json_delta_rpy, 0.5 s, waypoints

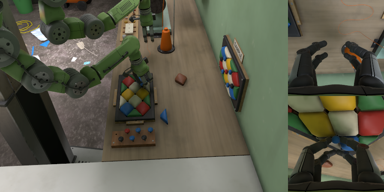R 416 254 832, 16 18 -97, -72 69 0, 17, tips 18 -17 146, 18 17 146, -18 7 142, -18 -6 143. L 401 527 929, 7 7 -100, -17 98 6, 46, tips 18 31 146, 18 -31 147, -18 -31 146, -18 31 146. Base. Camera 643 -774 1704, -17 72 -68, 98 17 -6

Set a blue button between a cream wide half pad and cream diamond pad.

{"right": {"position": {"x": -0.3, "y": 0.2, "z": 1.1}, "grip": 0.17, "thumb": {"thumb_x": 0.0, "thumb_y": -2.4, "thumb_z": 0.4}, "index": {"index_x": 0.0, "index_y": 1.7, "index_z": 0.2}, "middle": {"middle_x": 0.0, "middle_y": 2.9, "middle_z": 0.4}, "ring": {"ring_x": 0.0, "ring_y": -2.8, "ring_z": 0.4}}, "left": {"position": {"x": 0.0, "y": 0.1, "z": -0.1}, "thumb": {"thumb_x": 0.0, "thumb_y": -0.4, "thumb_z": 0.0}, "index": {"index_x": 0.0, "index_y": 0.2, "index_z": 0.0}, "middle": {"middle_x": 0.0, "middle_y": 0.7, "middle_z": -0.4}, "ring": {"ring_x": 0.0, "ring_y": -0.5, "ring_z": -0.3}}, "base": {"forward": -0.1, "left": 0.0, "turn_left": 0.0}}
